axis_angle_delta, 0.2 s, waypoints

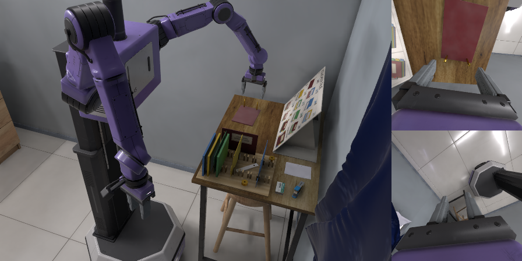R 297 -379 201, 0 0 -100, -94 35 0, 40. L 451 576 99, 0 0 -100, -100 9 0, 94. Base. Camera 659 -935 992, -26 75 -61, 94 33 1

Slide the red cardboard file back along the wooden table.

right position: 0.0 -0.1 0.0
left position: 0.0 0.4 -1.1; rotation: 0.20 -0.25 0.95 0.8
base: 0.0 0.0 0.0
